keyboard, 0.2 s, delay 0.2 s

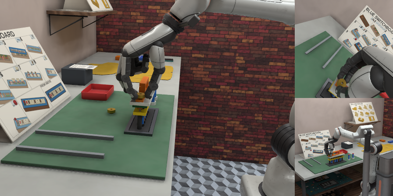R -7 238 800, 2 100 1, -100 2 1, 17, tips 22 48 176, 33 85 178, 9 87 177, -14 57 87, -30 57 78. Base. Camera 368, 1 30 95, 100 -4 0

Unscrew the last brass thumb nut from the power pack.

> q14 x14 thumb 0 -4 1 index 1 3 2 middle 0 3 1 ring 0 1 -2 little -1 1 -2
